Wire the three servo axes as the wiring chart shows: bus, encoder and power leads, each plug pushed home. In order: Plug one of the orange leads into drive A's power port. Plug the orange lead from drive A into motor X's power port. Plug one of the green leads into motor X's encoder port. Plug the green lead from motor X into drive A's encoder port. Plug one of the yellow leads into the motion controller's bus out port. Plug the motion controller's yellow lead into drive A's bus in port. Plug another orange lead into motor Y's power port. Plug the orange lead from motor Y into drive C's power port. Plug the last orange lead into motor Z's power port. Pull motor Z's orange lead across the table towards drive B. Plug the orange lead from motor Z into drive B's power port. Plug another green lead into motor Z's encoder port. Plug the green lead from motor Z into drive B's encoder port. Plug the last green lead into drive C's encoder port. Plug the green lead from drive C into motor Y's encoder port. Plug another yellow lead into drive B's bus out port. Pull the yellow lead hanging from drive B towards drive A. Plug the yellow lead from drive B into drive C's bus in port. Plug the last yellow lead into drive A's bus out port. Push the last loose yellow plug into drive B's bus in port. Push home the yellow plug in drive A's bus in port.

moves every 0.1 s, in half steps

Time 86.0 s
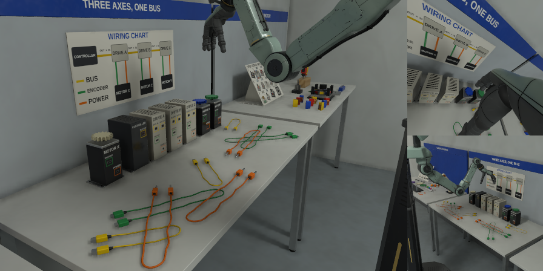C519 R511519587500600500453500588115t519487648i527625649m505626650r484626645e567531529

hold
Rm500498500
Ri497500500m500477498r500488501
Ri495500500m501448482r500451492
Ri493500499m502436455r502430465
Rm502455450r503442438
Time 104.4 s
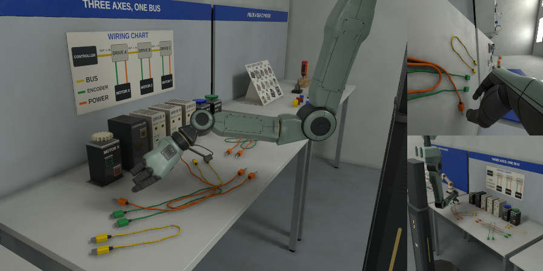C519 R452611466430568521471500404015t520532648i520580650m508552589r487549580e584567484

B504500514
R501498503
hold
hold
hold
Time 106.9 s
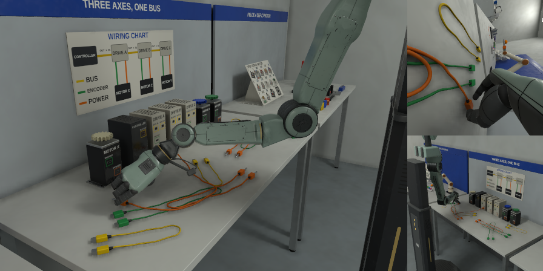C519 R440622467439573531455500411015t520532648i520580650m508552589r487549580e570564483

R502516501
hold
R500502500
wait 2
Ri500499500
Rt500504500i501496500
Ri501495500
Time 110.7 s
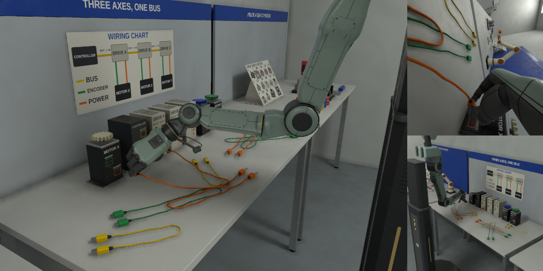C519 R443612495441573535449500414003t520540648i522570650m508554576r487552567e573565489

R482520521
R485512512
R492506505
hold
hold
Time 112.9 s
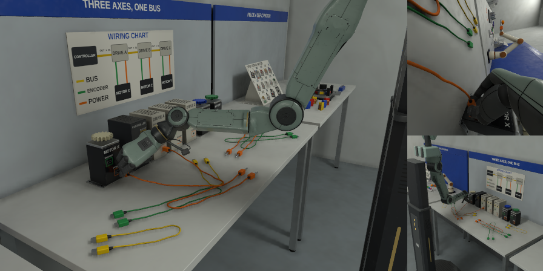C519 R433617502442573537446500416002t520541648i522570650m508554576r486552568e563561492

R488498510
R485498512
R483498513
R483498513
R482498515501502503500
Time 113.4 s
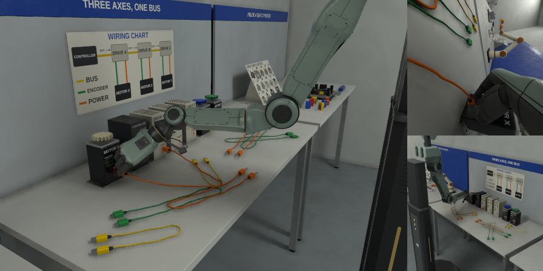C519 R431616504442573537446500416002t521541648i522570650m508554576r486552568e560560493

R480498518
R477498521
R476498519
R482496515
R484496513
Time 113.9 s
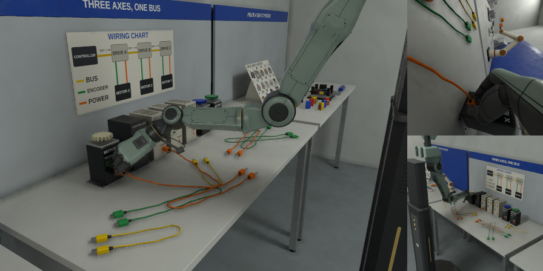C519 R429616505442573537446500416002t521541648i522570650m508554576r486552568e558559494

R482498515
hold
hold
R490500511t501518494i503482493
R495500507t499500500i500499500
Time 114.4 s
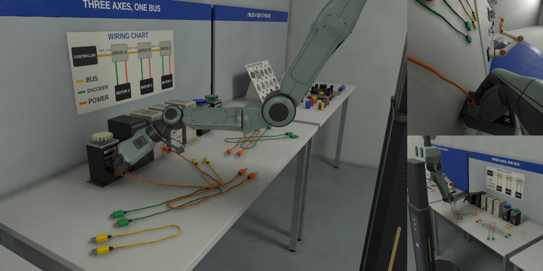C519 R429616505442573537446500416003t521541648i522570650m508554576r486552568e558559494

R499500504t500499500i500501500
R502500501
Rt500499500
R501500498t500499500i500499500
Rt500495500i499503499m500500501
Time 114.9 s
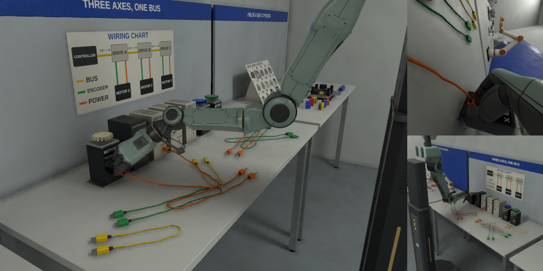C519 R429616505442572538446500416007t521538648i522573650m508554576r486552568e559559493

Rt500493500i499507499m500501504r500498505
Rt499494500i499507500m500498508r500499506
Rt499499500i500503500m500499505r500499506
R510494497t499498500i499503500m499499507r500499506
R519486494500498500500i499502500m499500506r500498505
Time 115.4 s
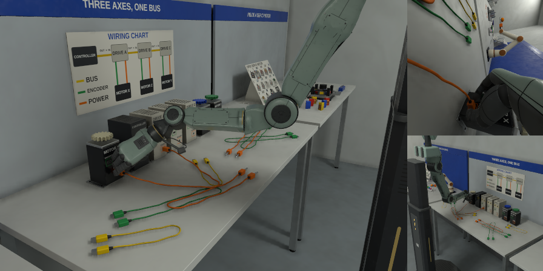C519 R430615504442572538446500416016t520532648i520581649m508553585r487549577e560560493

R528476482499494497500m500499505r500499504
R531468469498490495500m500500503
R530466447498482493500
R531464428499474491500
R532472412503464492500
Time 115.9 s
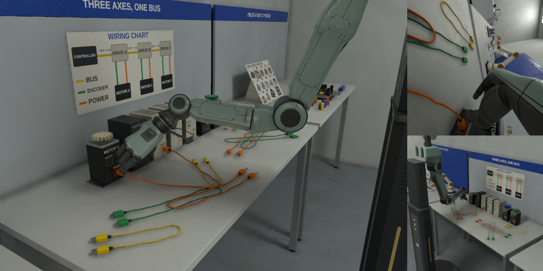C519 R438607493441575529458502409017t520531648i520582650m508552589r487549579e566562491

R538482401505454493500
R542496398506446496500
R542510403506442500500
R534520412503440503500
R523522425498444506500
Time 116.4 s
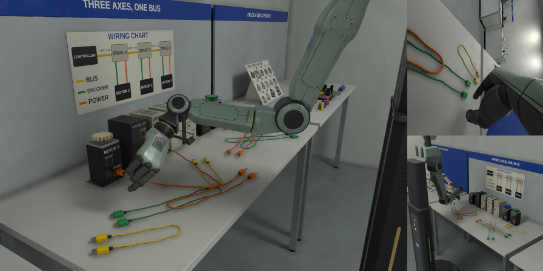C519 R449608463433574498512508401017t520531648i520582650m508552589r487549579e566563487

R509522440494450504500
R499520451491456501500
R489516460492464499500
R484516469492470497500
R485516477493478495500
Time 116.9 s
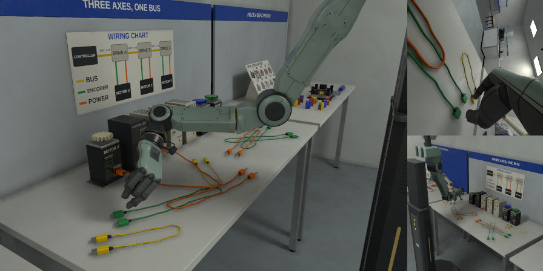C519 R447613450438573470545502411017t520531648i520582650m508552589r487549579e552557488

R488516485495486496500
R493512491
hold
hold
hold
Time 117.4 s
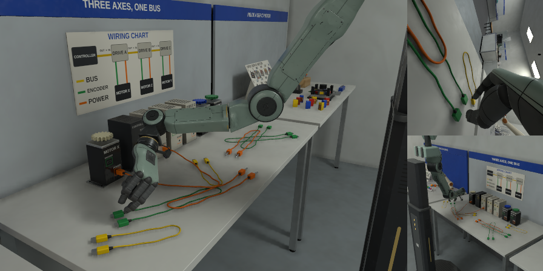C519 R446615449440573467549500413017t520531648i520582650m508552589r487549579e546553488

R491500507
R481502517
R478514520
R479528518501498498500
R485530512
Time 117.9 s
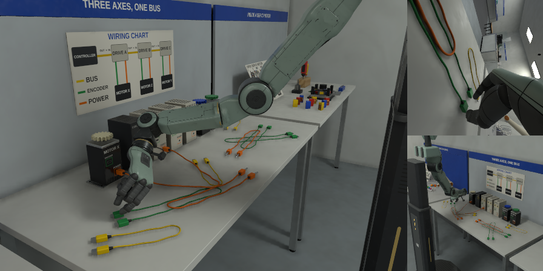C519 R441619453441573466550500413017t520531648i520582650m508552589r487549579e539548490

R493528506
R499524502
R499516502
R500508500
hold
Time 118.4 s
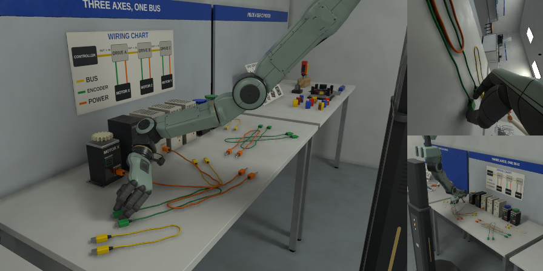C519 R441624453441573466550500413017t520531648i520582650m508552589r487549579e534545490

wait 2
Rt500503500i500498500
Rt500504500i501496500
hold
Rt500503500i500496500
Rt500503500i500496500
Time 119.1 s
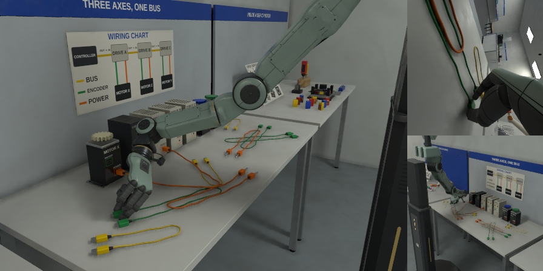C519 R441624453441573466550500413012t520534648i521579650m508552589r487549579e534545490

Ri500496500
Rt500503500i501495500
Rt500503500i501495500
Rt500503500i501494500
Rt499500500i500497499
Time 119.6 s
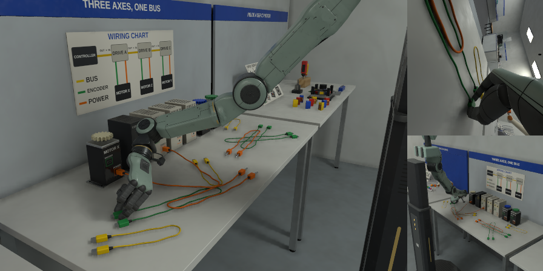C519 R441624453441573466550500413007t520538649i521575651m508552589r487549579e534545490

Rt500506498i501491497m500500499r500500499
Rt501513496i502485495m500500496r500500496
Rt502517494i503482494
Rt502516495m500500496r500500496
Rt502516495m500500496r500500497
